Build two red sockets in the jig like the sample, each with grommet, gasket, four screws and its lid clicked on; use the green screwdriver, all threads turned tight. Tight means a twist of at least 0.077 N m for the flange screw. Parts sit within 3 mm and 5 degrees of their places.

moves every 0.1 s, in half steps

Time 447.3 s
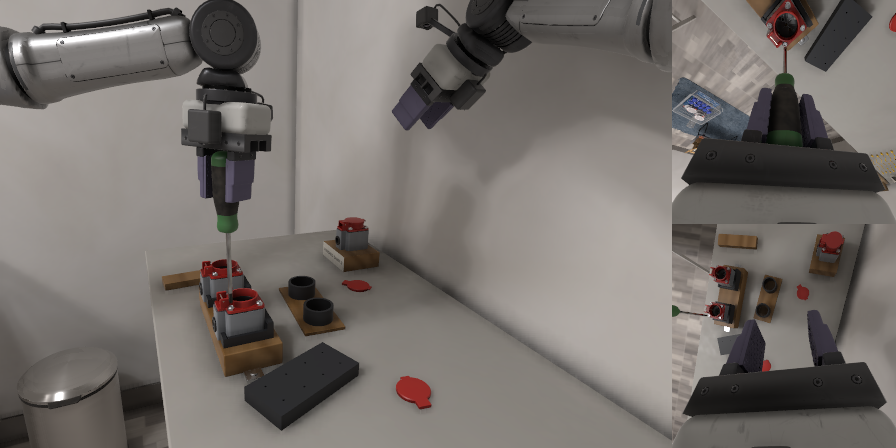C517 R528508412452574547570500572050e568479311 L466532377498600493594500465029e387494369

L504500499500386500500e511478397
L504500499500388500500
L504498501502388500500
L504498501502386500500e533460398
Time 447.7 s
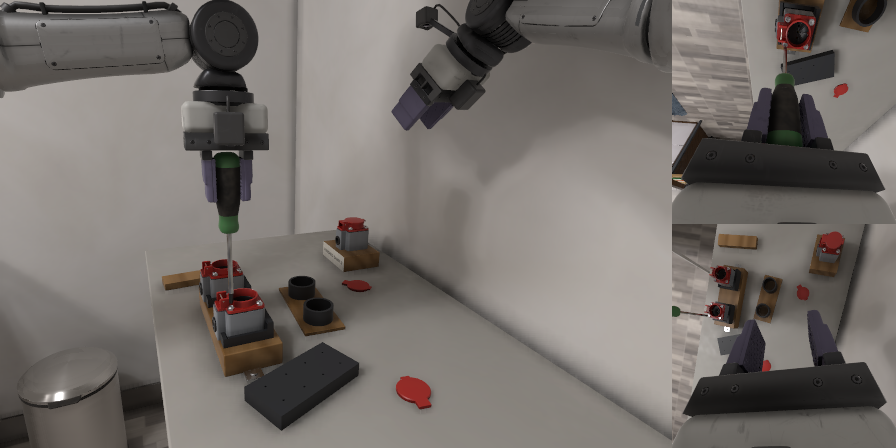C517 R528508412452574547570500572050e568479311 L467532377503600494589500545029e391488347

L502500502500386500500
L502500502500388500500e548452406
L502498502500386500500
L502498502502394500500e563446420
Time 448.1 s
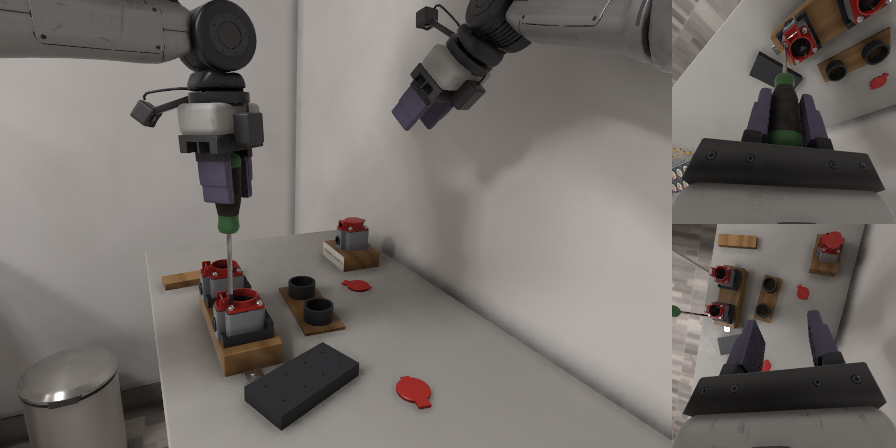C517 R528508412452574547570500572050e568479311 L467532378506600498527501596029e401478327

L502500502502432500500
hold
L500498502
hold
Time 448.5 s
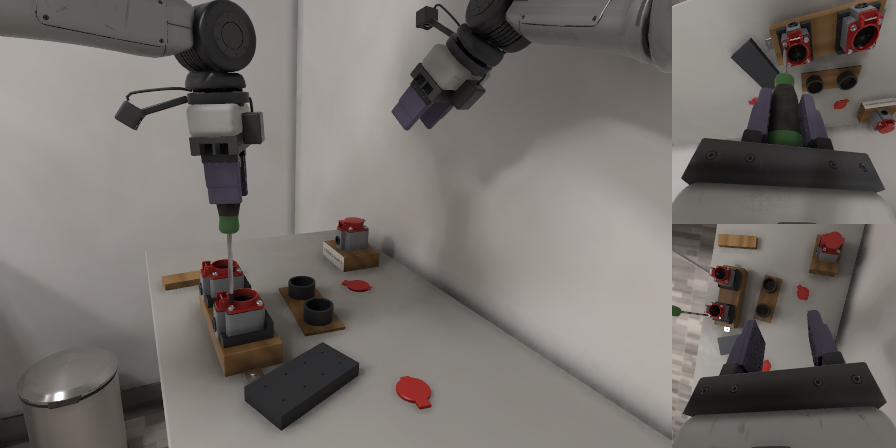C517 R528508412452574547570499572050e568479311 L467532378507600500497500600029e406473321

L502500500
L502508500500504500500
L500514500498512500500
L500512500498534500500
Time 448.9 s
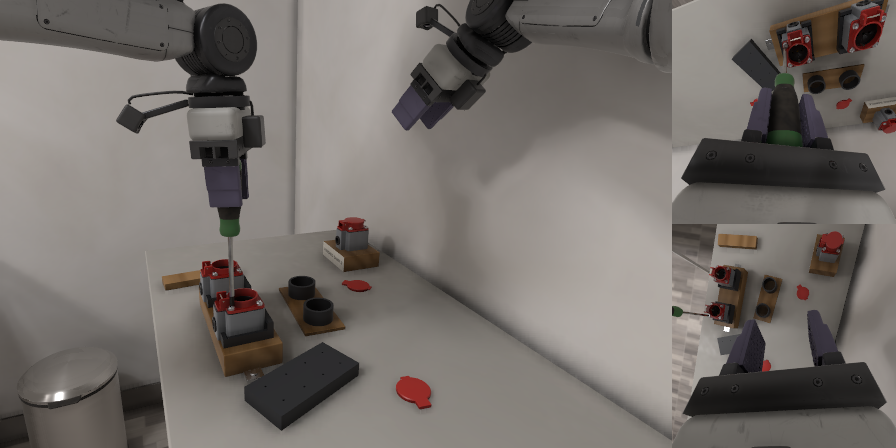C517 R528508412452574547570499572050e568479311 L467534378507600500501500600029e406474322

L500504500500558500500e461532546
L500500500500570500500
L500500500500572498500
L502500498500572498500e459534561
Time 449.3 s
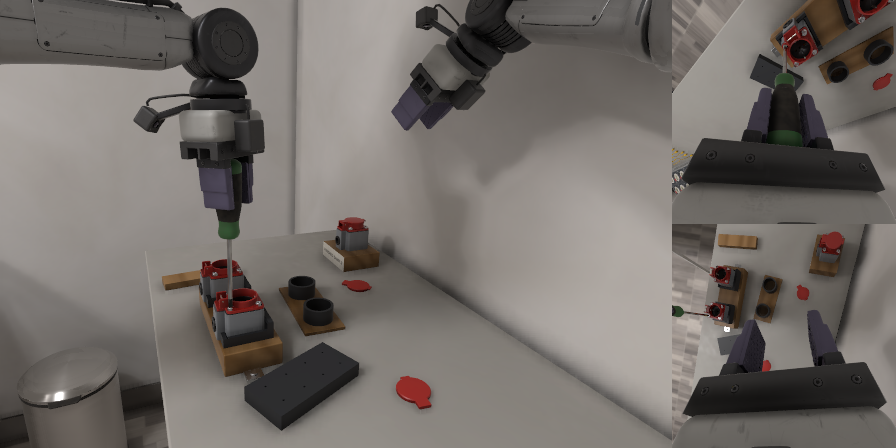C517 R528508412452574547570499572050e568479311 L467534378505600496545501589029e398481332

L500500498502572498500
L500500498500572498500
L500500500500574498500
L500500500500574498500e474526569
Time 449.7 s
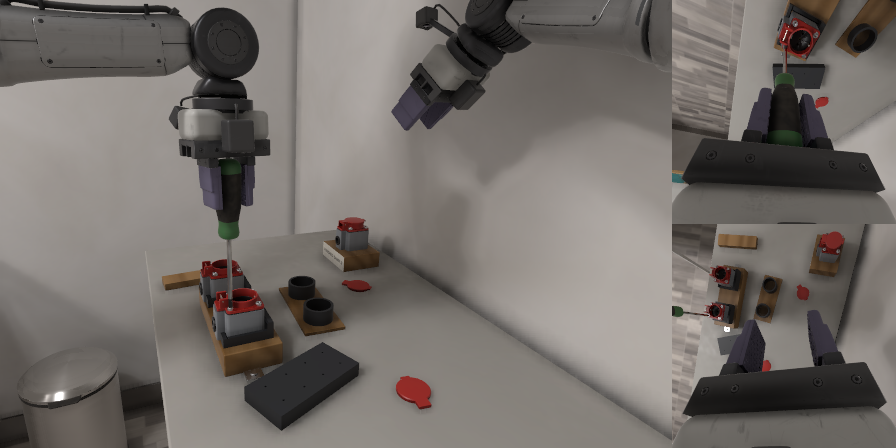C517 R528508412452574547570499572050e568479311 L467534377503600494580501560029e392487345

L500500500500572498500
L500500500500572498500
L500500498502570498500
L500500500502554498500
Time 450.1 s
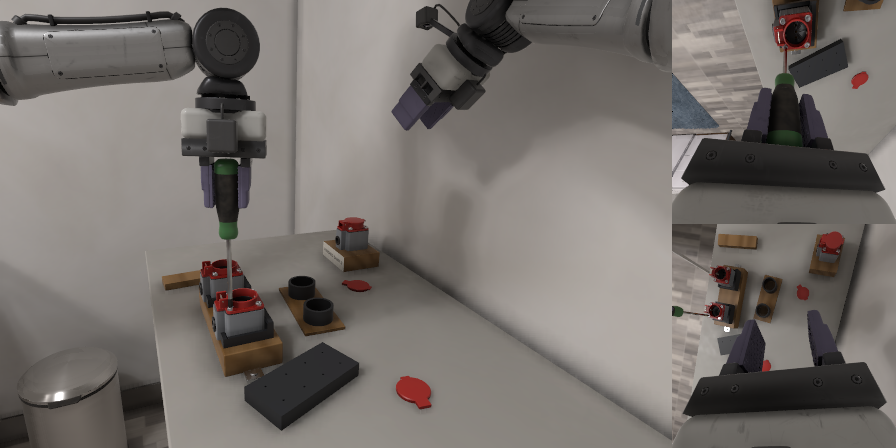C517 R528508412452574547570499572050e568479311 L466534377500600493600501507029e388492358

L500500500500536498500e492510540
L500500502500528500500
L500500500500526498500
L500500500502524498500
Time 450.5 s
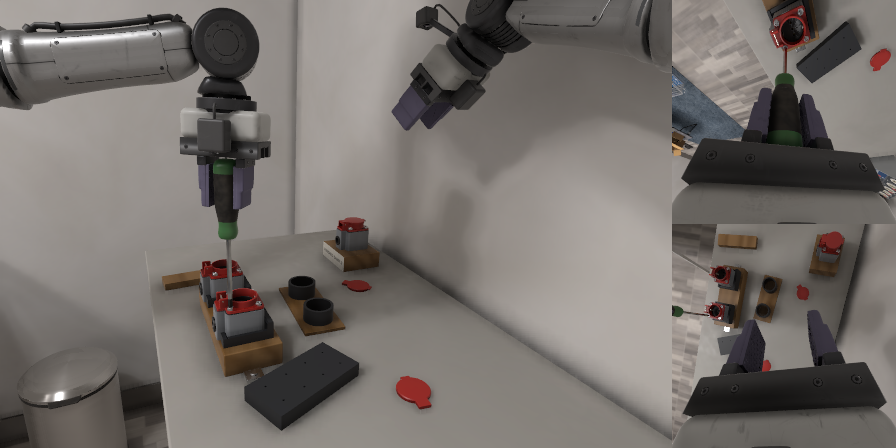C517 R528508412452574547570499572050e568479311 L466534377498600493599501486029e387493365

L500500500502528500500
L502500502500546500500
L500500502500560500500
L500500502500552498500
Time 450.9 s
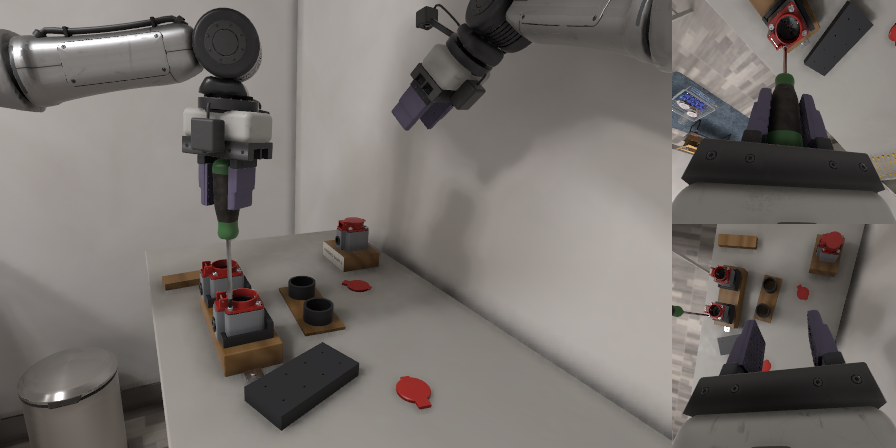C517 R528508412452574547570499572050e568479311 L466534377496600494590501456029e387495372

L500500500500536498500
L500500500502528498500
L500500500502526498500
L500500502500526498500
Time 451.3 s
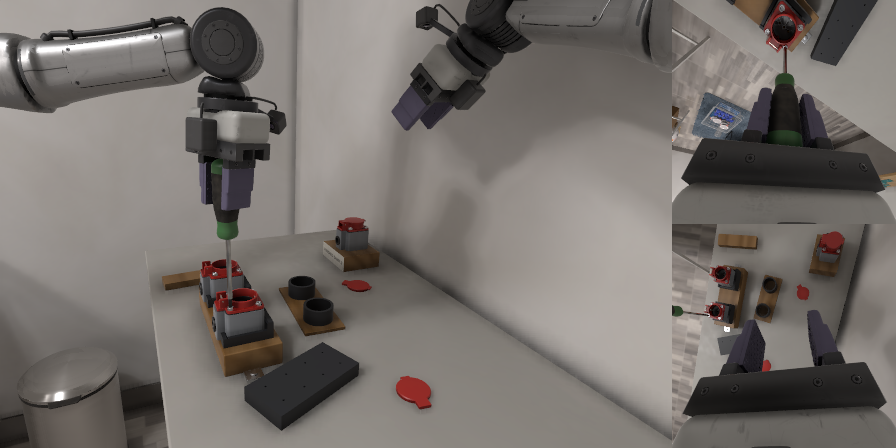C517 R528508412452574547570500572050e568479311 L466534377495600495578500437029e386495377

L500500502500526500500
L500500500500526500500
L500500500502526500500e501500530
L500500500500498500500
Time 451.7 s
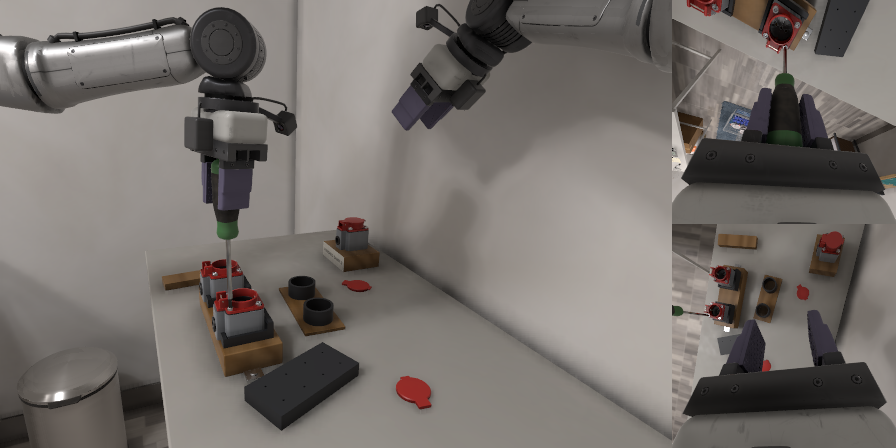C517 R528508412452574547570499572050e568479311 L466534377494600496566501425029e387495382

hold
hold
hold
hold
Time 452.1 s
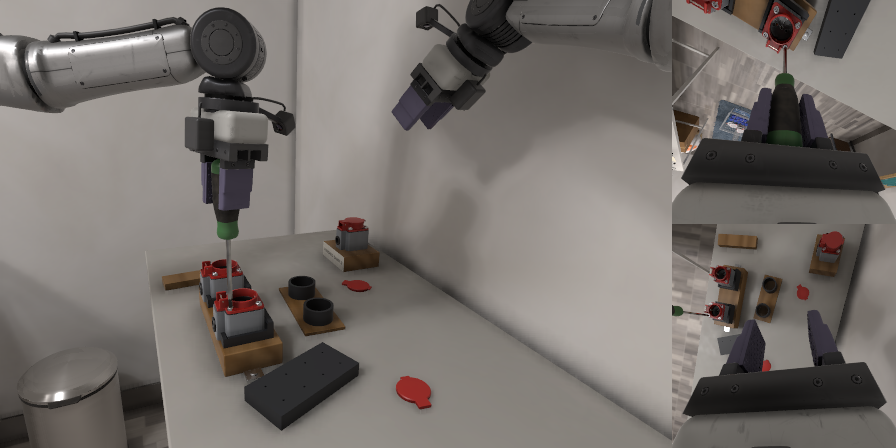C517 R528508412452574547570500572050e568479311 L466534377495600495570500428029e387495381

L498500500500512500500
L498502500500522500500
L498502502500516500500
hold
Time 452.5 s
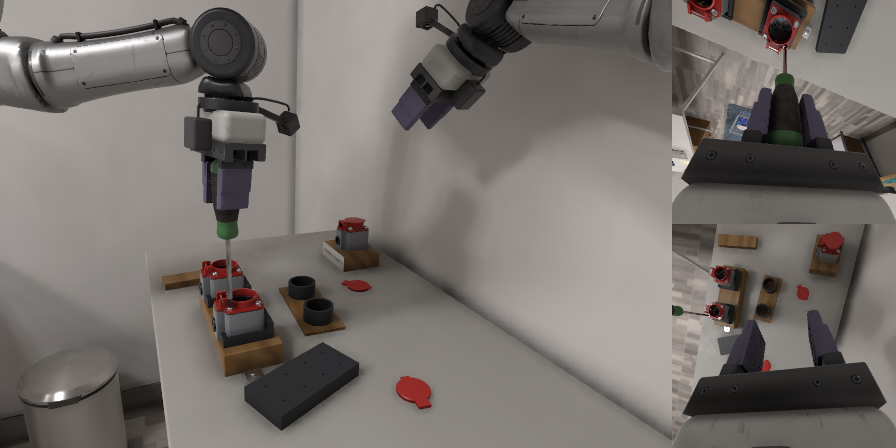C517 R528508412452574547570499572050e568479311 L466534378494600495564500423029e387495383

hold
L500502500502532500500
L498502500500560500500
R500500500 L498502502500572500500
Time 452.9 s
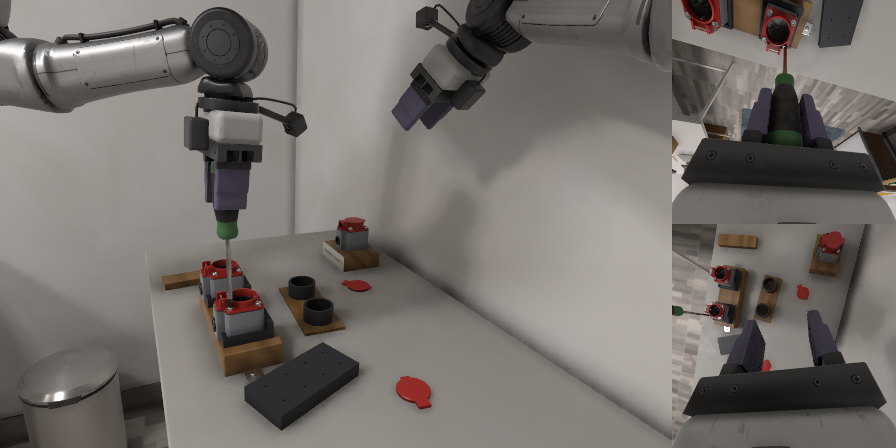C517 R528508412452574547570499572050e568479311 L465534378494600497547500412029e387495388

L498502502500574500500
L500502502500574500500
L500502502500576500500
L500500500500486500500
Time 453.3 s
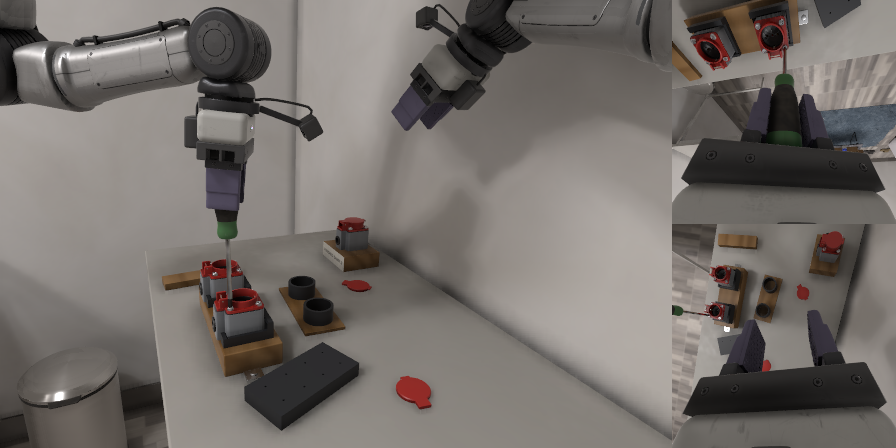C517 R528508412452574547570499572050e568479311 L465534378493600499501499400031e390495398

hold
L497500496
hold
hold
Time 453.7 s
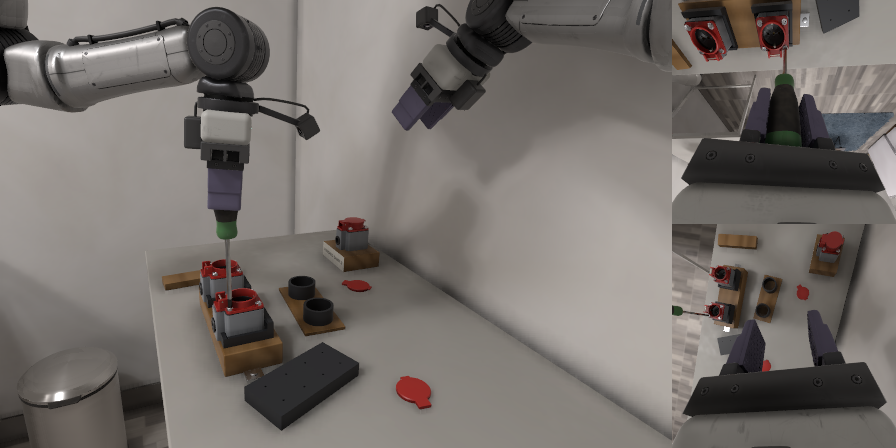C517 R528508412452574547570499572050e568479311 L465534378494600498519499402031e388495394

R498500498 L500500500502512502500
L500502502502520502500
L500502502500516500500
hold
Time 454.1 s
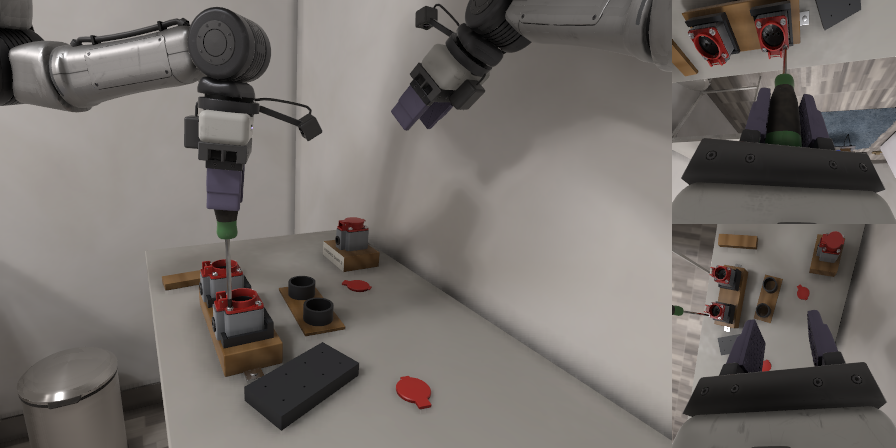C517 R528508412452574547570499572050e568479311 L465534378493600499512500401031e389495396

hold
hold
L500502502502534500500
L500502502502562500500
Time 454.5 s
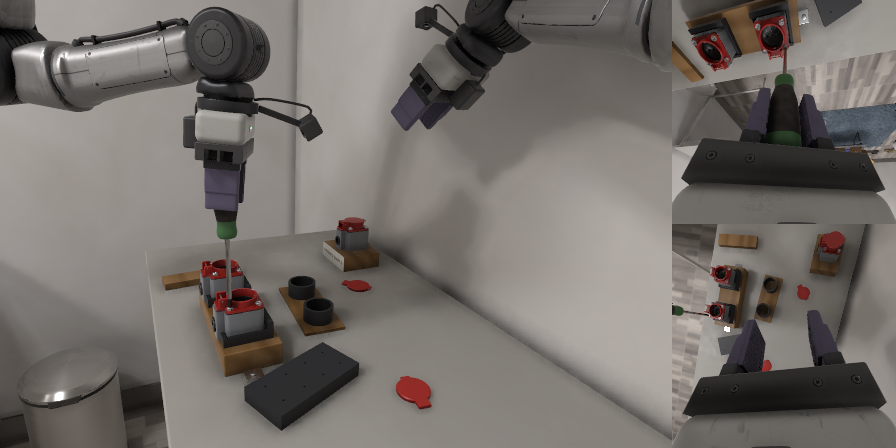C517 R527508412452574547570500572050e568479311 L465534378493600500500500400031e389495397

L501502504500576500500e520494564
L498500502500490500500
hold
L497500496
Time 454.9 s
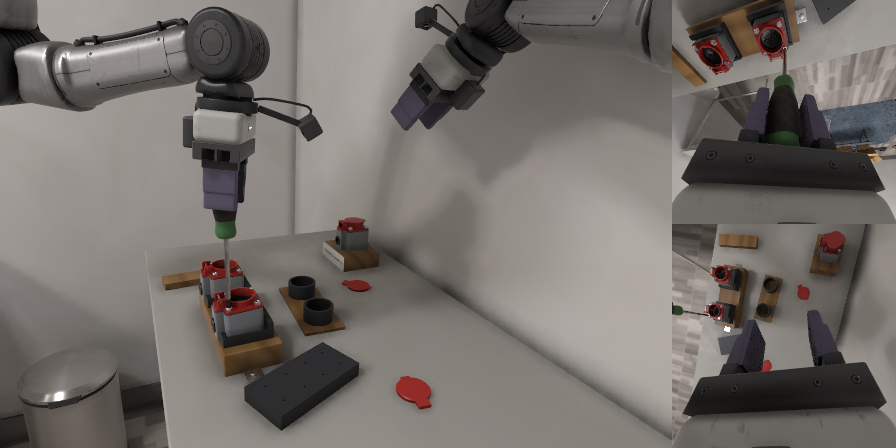C517 R527508412452574547570500572050e568479311 L465534378494600499500499400033e389495398

hold
hold
R498500498 L498500500502512502500
L500500502502520502500
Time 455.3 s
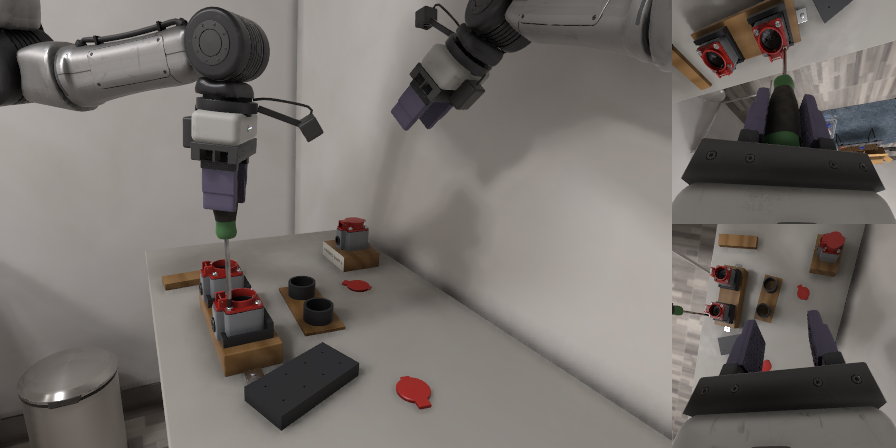C517 R527508412452574547570499572050e568479311 L465534378494600501493500400033e390495399

L500500502500516502500
hold
hold
L498502502502532502500
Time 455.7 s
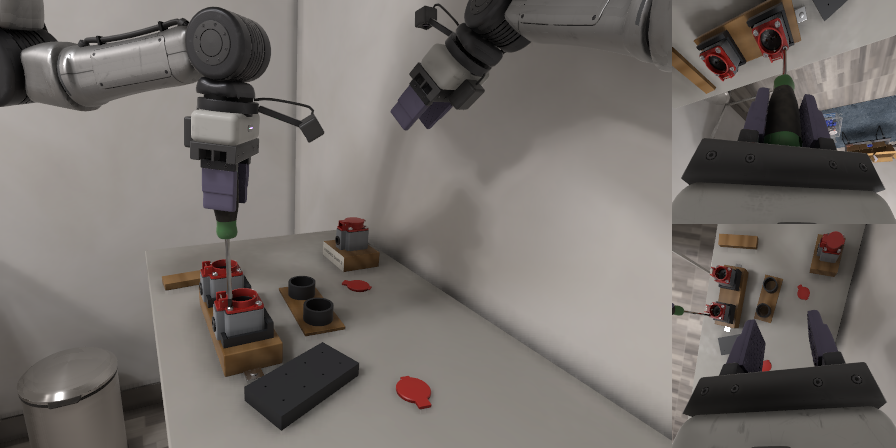C517 R527508412452574547570499572050e568479311 L466534378494600501490500400033e390495401

L498500502502560502500
L499500504502574502500
L500500502500490500500
hold
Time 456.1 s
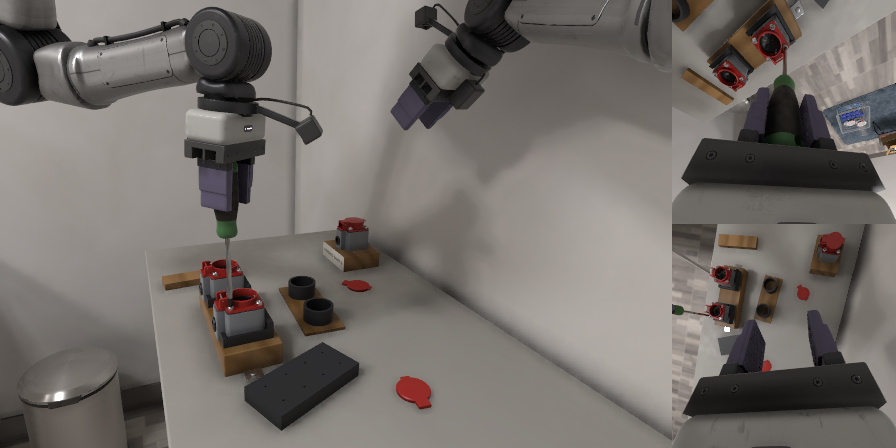C517 R527508412452574547570499572050e568479311 L466534378494600501475499403033e392494406

L499500496
R500500500
hold
hold
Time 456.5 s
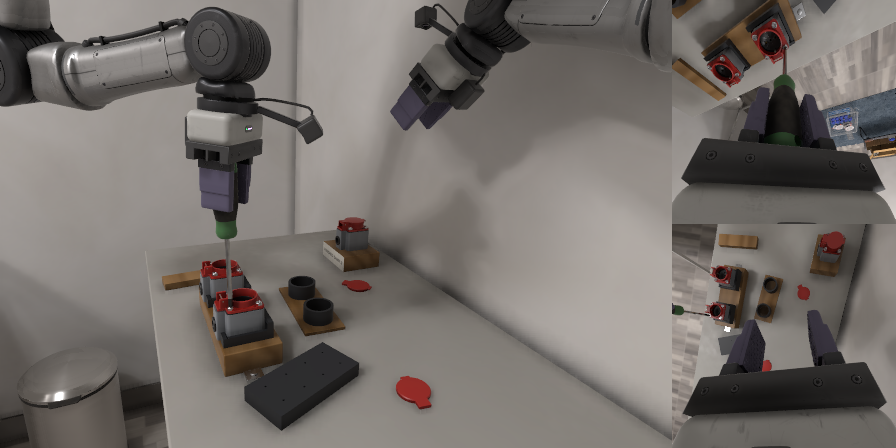C517 R527508412452574547570500572050e568479311 L465534378494600502477500403033e391495403

L498500500500508500500
L498500502500518500500
L498500502500518500500
L500500502
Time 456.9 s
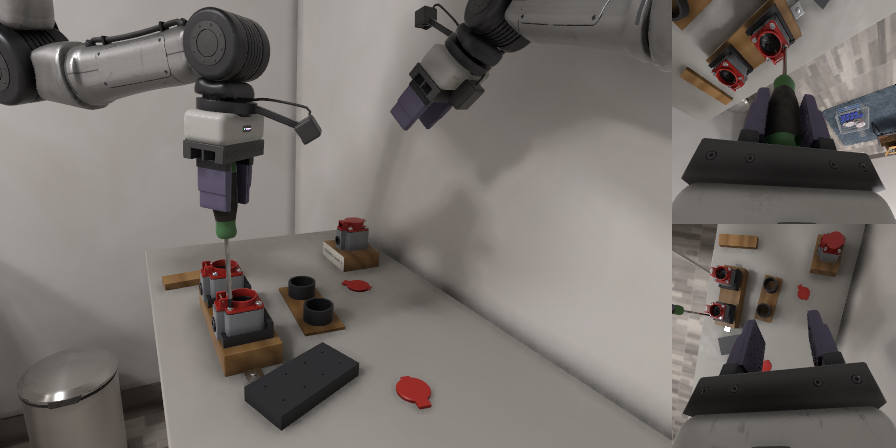C517 R527508412452574547570499572050e568479311 L465534378494600502467500406033e391494405

hold
L500500502502500502500
hold
hold
